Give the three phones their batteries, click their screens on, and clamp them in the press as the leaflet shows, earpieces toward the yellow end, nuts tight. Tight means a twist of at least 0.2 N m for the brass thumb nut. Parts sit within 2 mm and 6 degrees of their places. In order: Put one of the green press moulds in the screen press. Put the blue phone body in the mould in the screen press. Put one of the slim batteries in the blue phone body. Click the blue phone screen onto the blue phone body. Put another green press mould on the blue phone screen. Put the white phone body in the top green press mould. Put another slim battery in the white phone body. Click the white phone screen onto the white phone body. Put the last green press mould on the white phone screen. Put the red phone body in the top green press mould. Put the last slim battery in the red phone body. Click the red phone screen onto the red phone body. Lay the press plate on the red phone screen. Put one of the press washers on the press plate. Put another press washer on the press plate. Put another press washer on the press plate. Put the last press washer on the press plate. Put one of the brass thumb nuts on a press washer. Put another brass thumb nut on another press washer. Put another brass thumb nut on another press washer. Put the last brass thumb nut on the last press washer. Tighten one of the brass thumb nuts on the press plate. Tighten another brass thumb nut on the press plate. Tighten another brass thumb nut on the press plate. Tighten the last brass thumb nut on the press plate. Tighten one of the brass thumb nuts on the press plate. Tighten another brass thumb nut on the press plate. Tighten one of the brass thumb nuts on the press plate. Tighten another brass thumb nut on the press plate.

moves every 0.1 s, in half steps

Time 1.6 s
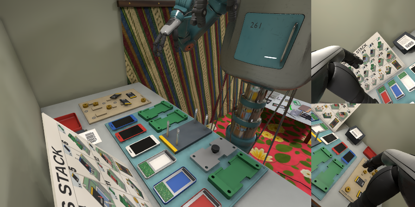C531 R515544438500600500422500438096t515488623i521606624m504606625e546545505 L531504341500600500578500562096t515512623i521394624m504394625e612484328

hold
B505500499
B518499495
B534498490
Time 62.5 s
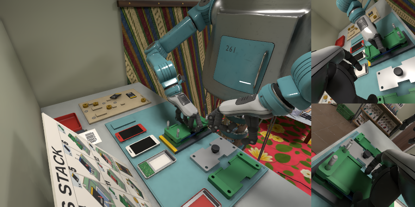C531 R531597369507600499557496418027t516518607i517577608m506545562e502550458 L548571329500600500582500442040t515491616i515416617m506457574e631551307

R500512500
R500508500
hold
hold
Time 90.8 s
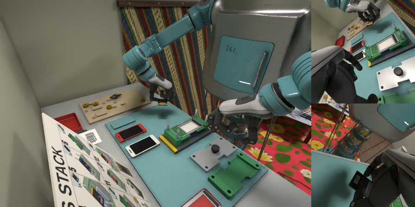C531 R509586401500600501600500495020t517522607i517571608m506545563e496543465 L548571329500600500582500442040t516491616i515415617m506457574e631552307

R547426445501570499500
R568460422501572499500
R576484410501572499500
R578498409501570499500
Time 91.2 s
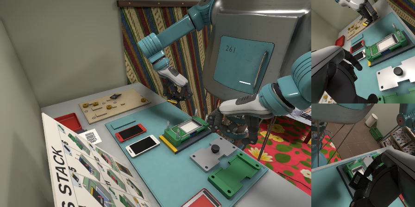C531 R523578385500600503584501446020t517522607i517571608m506545562e497544464 L549571329500600500582500442040t516491616i515415617m506457574e631552307

R574520413500570497500
R566542422499566499500
R542566451499542499500
R517580481
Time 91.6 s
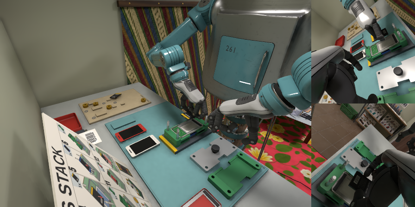C531 R535587372503600503558501419020t517522607i517571608m506545562e503552457 L549571329500600500582500442040t516491616i515415617m506457574e631552307

R503570497
R500546500499500501500
R501522501
hold
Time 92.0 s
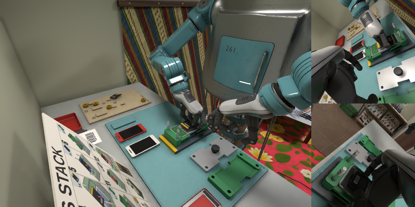C531 R535596372502600502558500418020t517522607i517571608m506545562e506556458 L549571329500600500582500442040t516491616i515415617m506457574e631552307

hold
hold
R499502499503500494500
R499502499506500487500
R497500497508500483500
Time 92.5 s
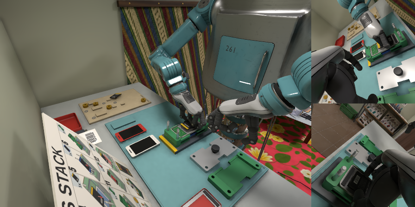C531 R535596372507600504558500419020t517522607i517571608m506545562e506556458 L549571329500600500582500442040t516491616i515415617m506457574e631552307

R500498497506500484500
R500498497
R500500500503500497500
hold
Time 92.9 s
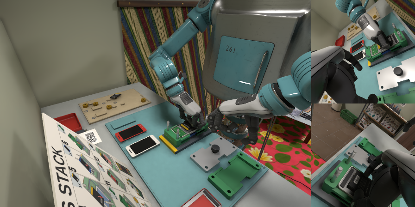C531 R535596371514599508558498419020t517522607i517571608m506545562e506556456 L549571329500600500582500442040t516491616i515415617m506457574e631552307

R500500500500500500500
hold
R500502500499500499500
R499504501
R499506501499500499500
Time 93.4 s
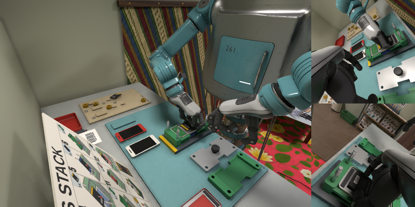C531 R535596371515599507558497419020t517522607i517571608m506545562e507556457 L549571329500600500582500442040t516491616i515415617m506457574e631552307

R500506500t500503499i500496499
Rt500501500i500499500
R500502500t500499500i500501500
R500502500t500498500i500502500
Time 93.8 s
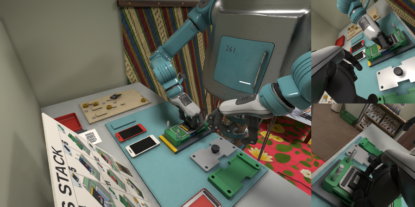C531 R535597371515599507558497419020t517522607i517571608m506545562e507556457 L549571329500600500582500442040t516491616i515415617m506457574e631552307

hold
Rt500498500
Rt500497501i500502500
R500500500t499496501
R500496500
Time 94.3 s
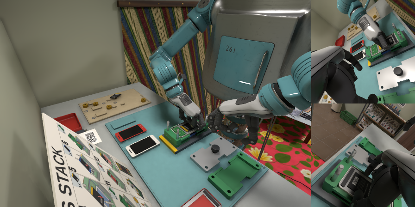C531 R535597371515599507558497419024t517520606i517574608m506545562e507556457 L549571329500600500582500442040t516491616i515415617m506457574e631552307

R499492501
R499488501t500496500
R500482500t500500499m500499505
R500480500m500499506
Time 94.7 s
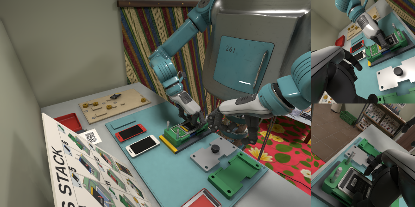C531 R535595371515599507558497419027t516517607i517574608m506545563e506556457 L548571329500600500582500442040t516491616i515415617m506457574e631552307

R500486500t500502500m500500506
Rm500500506
Rm500500505
Rm500499504
